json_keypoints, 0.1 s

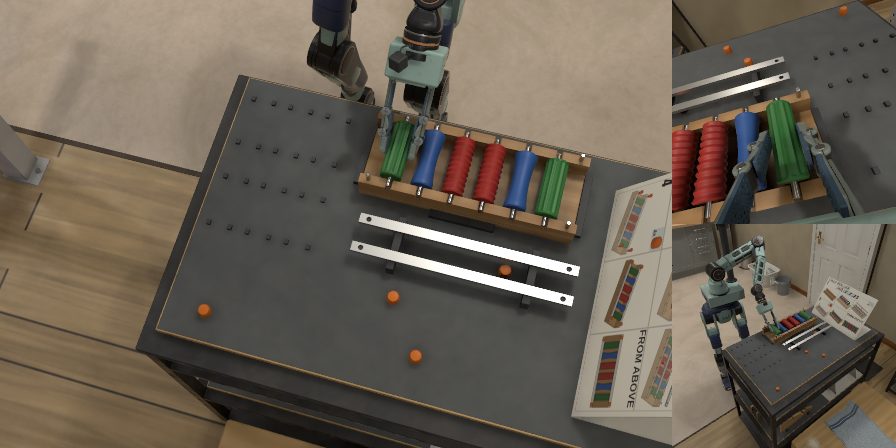R 471 207 86, 69 7 -72, 11 -99 0, 39. Camera 1131 452 1485, -32 -19 -93, -39 92 -6
{"arm": {"points": [388.6, 197.8, 172.7, 468.1, 235.7, 86.1, 474.5, 177.4, 86.3]}}

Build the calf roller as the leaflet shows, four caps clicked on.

{"arm": {"points": [388.5, 197.7, 167.7, 469.3, 225.5, 81.3, 473.4, 187.6, 81.4]}}
